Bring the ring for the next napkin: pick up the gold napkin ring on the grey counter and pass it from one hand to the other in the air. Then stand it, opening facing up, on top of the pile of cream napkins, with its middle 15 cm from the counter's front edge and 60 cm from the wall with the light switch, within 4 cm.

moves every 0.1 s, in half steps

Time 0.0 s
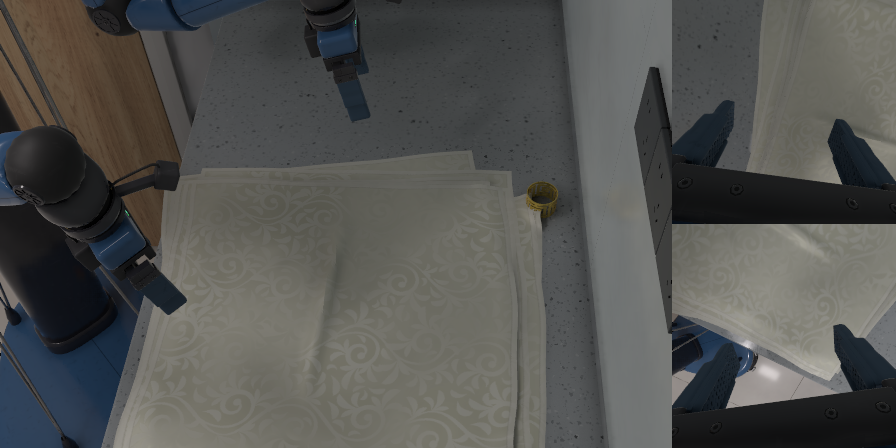C551 R427706397522597510553497415094e345674422 L488715480520598492500492400094e404684504

hold
R500504500 L500504500
R500516500e500516500 L500516500e500516500
R500532500e500534500 L498532501e500534500
R500544500e500544500 L498544501e498542501
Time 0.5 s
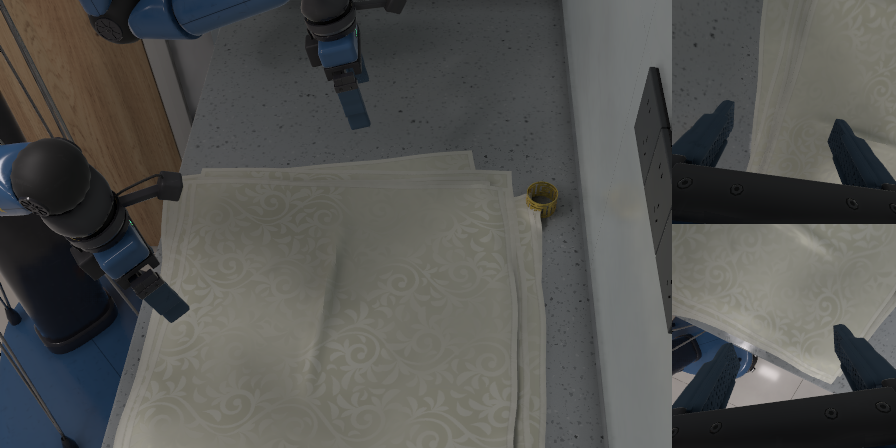C551 R427711397522597510553497415094e345678422 L488720481520598492500492400094e404688504

R500550500e496542502 L500550500e496542502
R500546500e498540501 L500546500e498540501
R500538500e500540500 L500538500e500540500
R500536500e500540500 L500536500e502540499
R498538501e500540500 L500540500e500540500
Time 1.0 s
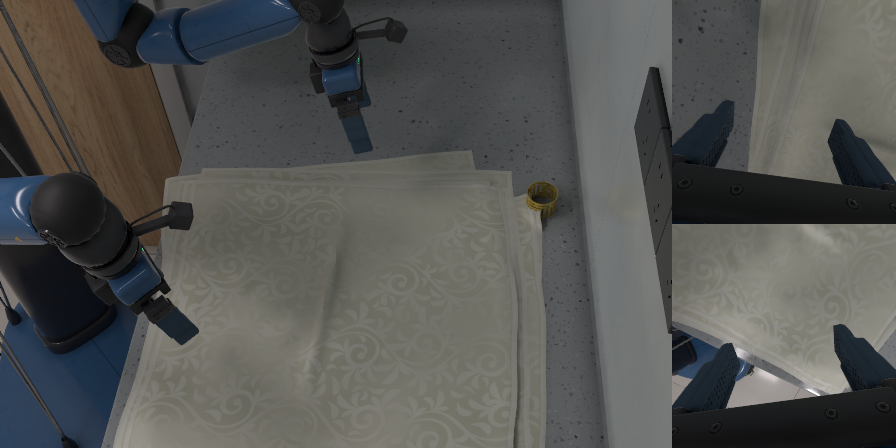C551 R427724397522597510553497415094e345690422 L488732480520598492501492400094e403699504

R500538500e500540500 L500540500e500540500
R500536500e500540500 L500536500e500540500
R500528500e502538499 L500526500e504540498
R500514500e504524498 L500512500e504526498
hold
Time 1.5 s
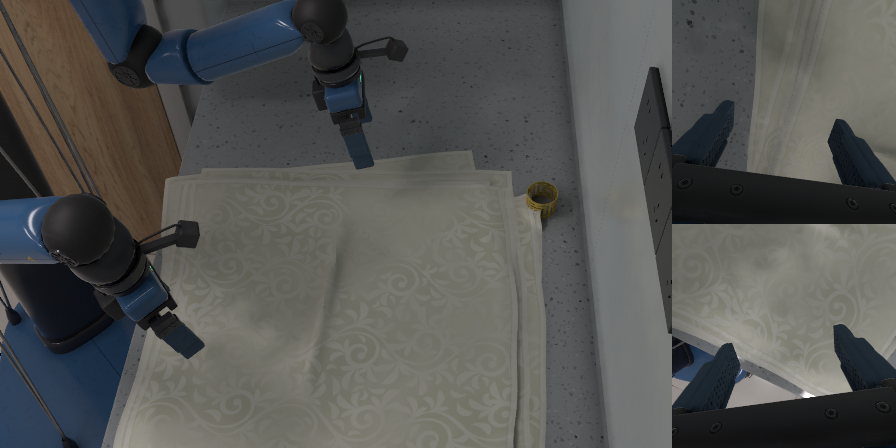C551 R427731397522597510553497415094e345700422 L488740480519598492501492400094e404709504

hold
L498502501
hold
L502500499
L517500494501500493500
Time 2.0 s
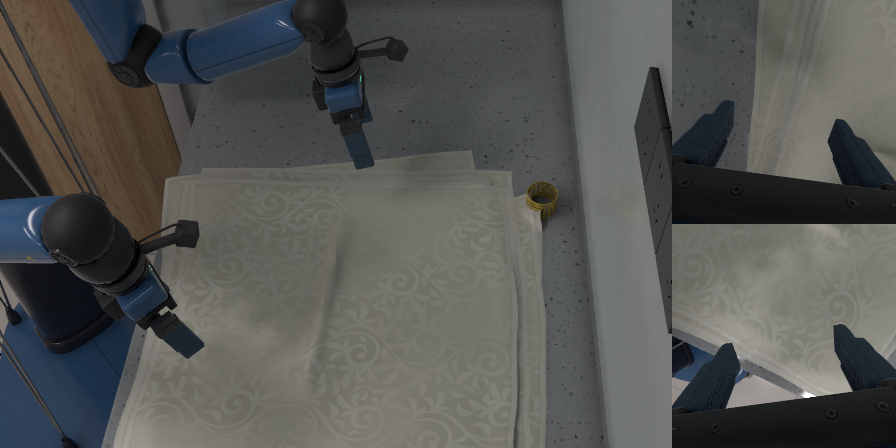C551 R427731397522597510553497415094e345699422 L489740480520598492500492400094e404709504

L536498488501500484460
L555498481502500477500
L570498476504498470500
L579496475504498465500
L582494473503500463500
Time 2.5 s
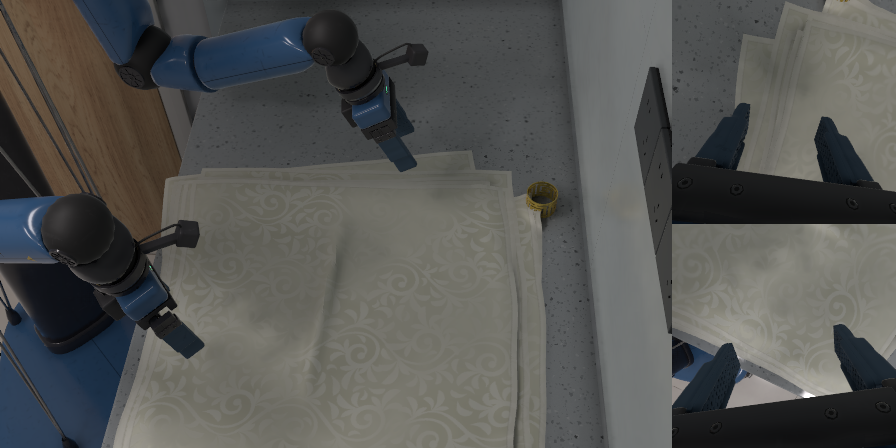C551 R427731397522597510553497415094e345699422 L504739475542591495500495400065e407708502

L582494473502500462500
L582494473502498462500
L581492471503498463500
L581492471503498463500
L574494474504500465500
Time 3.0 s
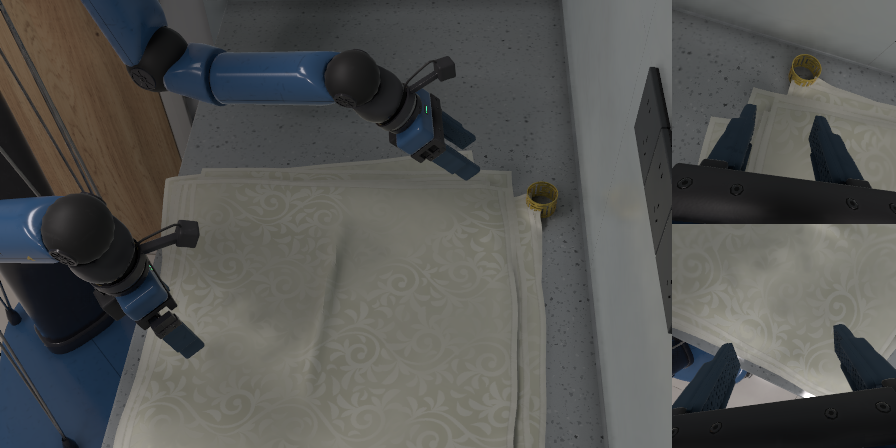C551 R427731397522597510553497415094e345699422 L530738467572569499500498400054e413707498

L566494476503500468500
L554492479501500473500
L540494486502500479500
L523496492501500488500
L505498497500500496500
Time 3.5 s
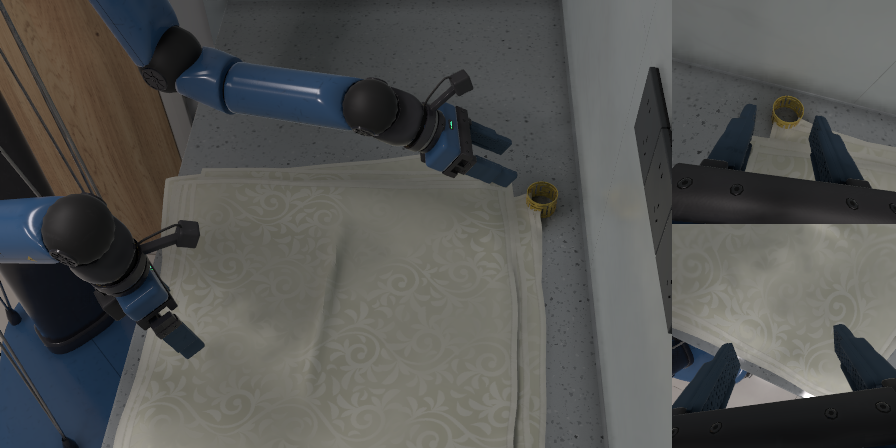C551 R427731397522597510553497415094e345699422 L541736463584555500500500400054e419704495

L500498500
hold
L501500502500500500480
L517510503
L536522507
L553536509
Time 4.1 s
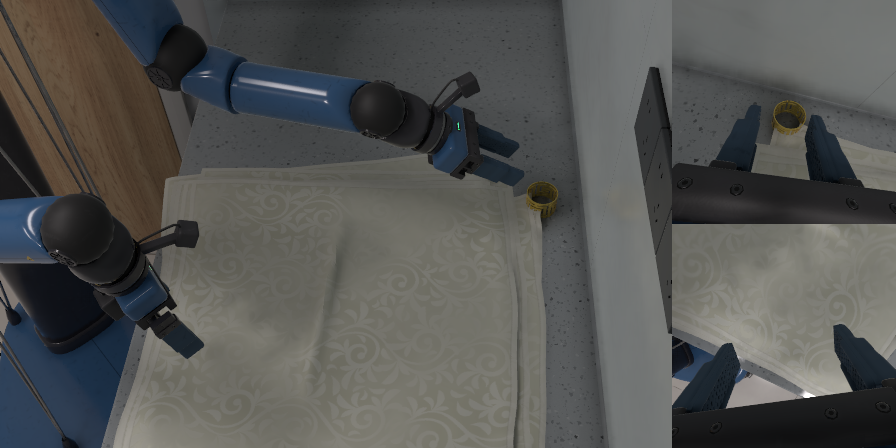C551 R427731397522597510553497415094e345699422 L545739464584554500500500400038e422703494

L560546510498500501500
L550546508
L535542504
L520530500
L509516500
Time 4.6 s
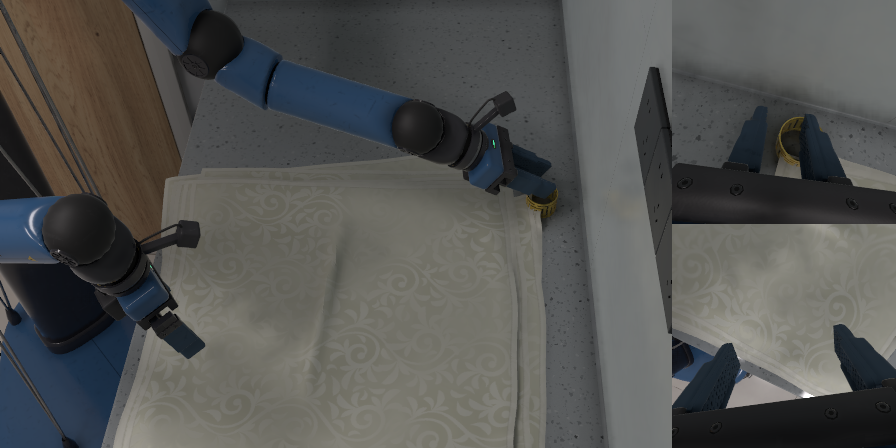C551 R427731397522597510553497415094e345699422 L557750465584555500500500400034e436696491

L503506501
hold
hold
L499500498500500500466
hold
hold
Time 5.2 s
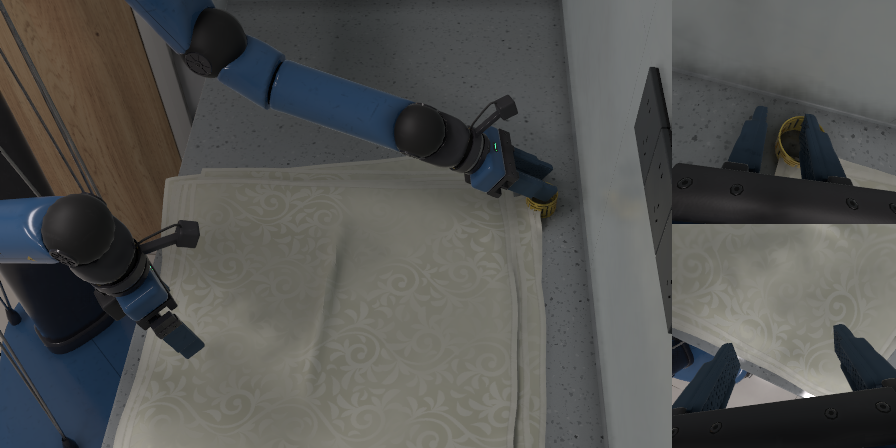C551 R427731397522597510553497415094e345699422 L557751465584555500500500400034e437695491

hold
hold
hold
hold
hold
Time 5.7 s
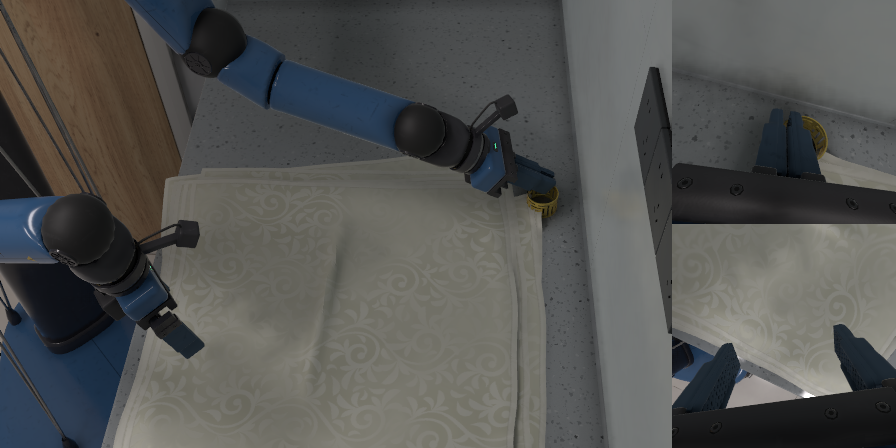C551 R427731397522597510553497415094e345699422 L557751465584555500500500400005e437695491

L505496506
L510492513
L511486515
L510482513
L507482510
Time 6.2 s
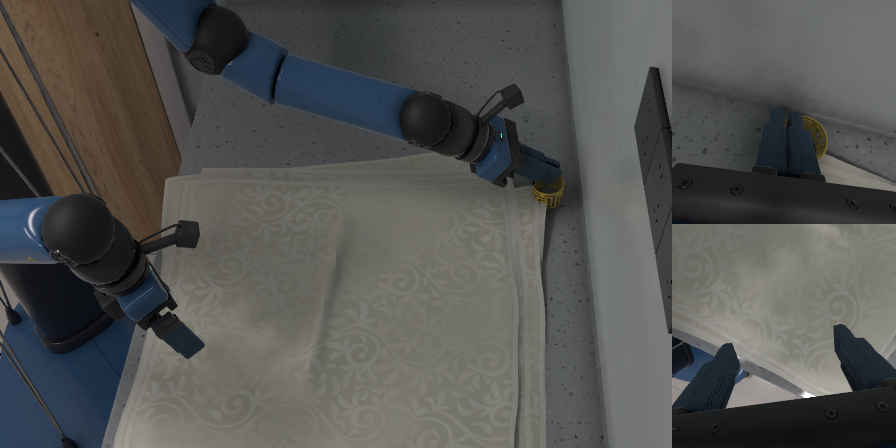C551 R427731397522597510553497415094e345699422 L560748468584555499500499400005e437695492

L506480508
L505476506
L504474505
L504470505
L503466503
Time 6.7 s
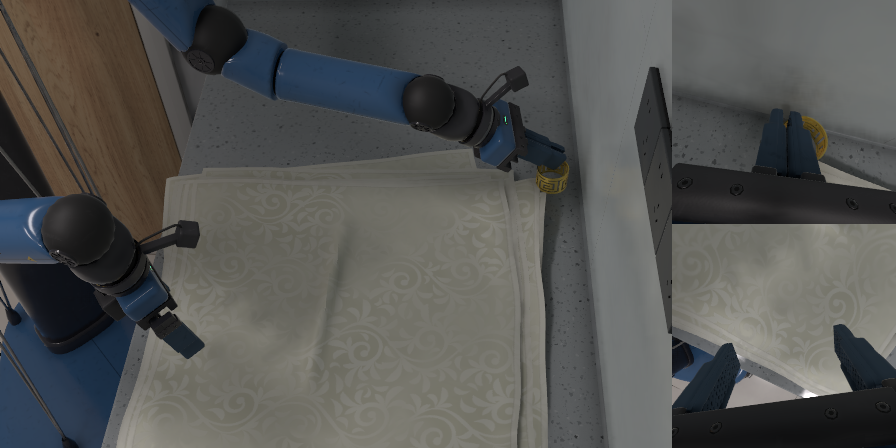C551 R427731397522597511553497415094e345699422 L561741469584555500500499400005e437695493

L501462502
L501460502
L500474500
L500490500
hold
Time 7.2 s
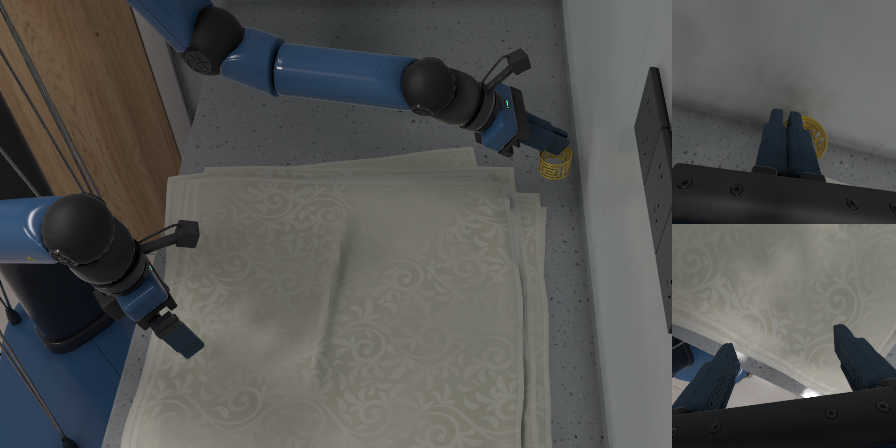C551 R427731397522597510553497415094e345699422 L561735469584555500500500400005e436696493

hold
hold
L477494493500502500500
R498498501 L453488484502506499500
R502496504503496497500 L433482474501510497500
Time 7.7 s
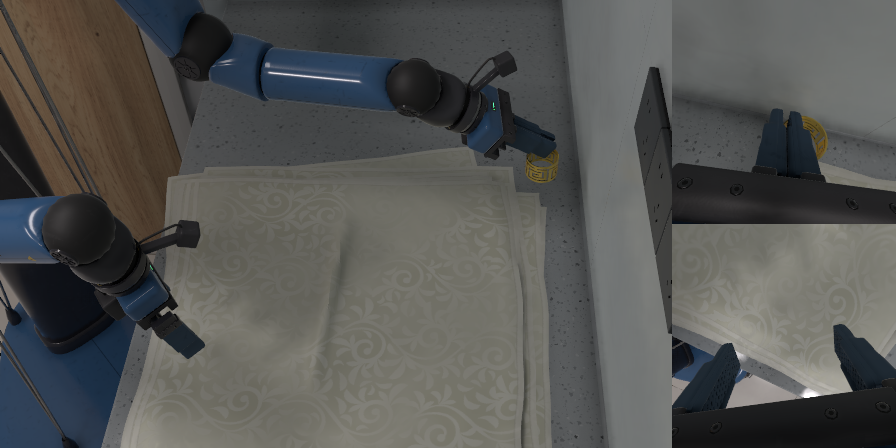C551 R427731397522597511554497416094e345699422 L554733467584554497497500400005e431699494

R506494508507492492500 L418478470501514497500
R510492513511488490500 L407478466502516499500
R514490516515484489500 L404478463502514499500
R518488516516482486500 L403482461501514497500
R519488518517480485500 L403486461501516497500
